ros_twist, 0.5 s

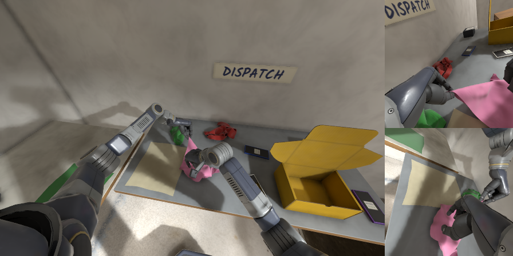R 472 77 94, 0 0 -100, 56 83 0, 15, tips 15 26 124, 15 68 126, 6 44 75, -10 40 66, -21 39 60. L 645 127 129, -14 -30 -94, -66 73 -14, 0, tips 14 -39 125, 16 -53 126, 7 -45 63, -10 -43 56, -22 -42 51. Base. Head 10 42. Camera 117 16 683, 73 13 -67, 17 -98 0

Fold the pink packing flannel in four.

right_twist: {linear: {x: 0.012, y: -0.030, z: -0.001}, angular: {x: 0.00, y: 0.00, z: -0.12}}
right_gripper: {position: 0.019}
right_thumb: {thumb_x: 0.000, thumb_y: -0.006, thumb_z: 0.000}
right_index: {index_x: 0.001, index_y: 0.003, index_z: 0.000}
right_middle: {middle_x: 0.000, middle_y: 0.000, middle_z: 0.000}
right_ring: {ring_x: 0.000, ring_y: 0.000, ring_z: 0.000}
right_little: {little_x: 0.000, little_y: 0.000, little_z: 0.000}
left_twist: {linear: {x: 0.000, y: 0.000, z: 0.000}, angular: {x: 0.00, y: 0.00, z: 0.00}}
left_gripper: {position: 0.000}
left_thumb: {thumb_x: 0.000, thumb_y: 0.000, thumb_z: 0.000}
left_index: {index_x: 0.000, index_y: 0.000, index_z: 0.000}
left_middle: {middle_x: 0.000, middle_y: 0.000, middle_z: 0.000}
left_ring: {ring_x: 0.000, ring_y: 0.000, ring_z: 0.000}
left_little: {little_x: 0.000, little_y: 0.000, little_z: 0.000}
cmd_vel: {linear: {x: 0.000, y: 0.000}, angular: {z: 0.000}}
head: {pan: 0.00, tilt: 0.00}
